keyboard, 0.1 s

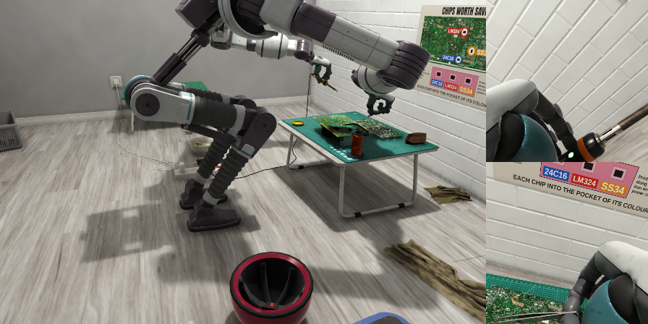R 610 482 1642, 0 95 32, 99 -4 12, 0, tips 24 48 133, 28 65 135, 9 56 79. L 460 418 2189, 12 92 36, -91 25 -33, 17, tips 22 -39 154, 32 -76 153, 5 -76 151. Base. Camera 843, -1 39 92, 100 2 0

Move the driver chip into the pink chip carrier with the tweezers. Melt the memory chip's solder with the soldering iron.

R> a14 r1 w15 k1 L> x15
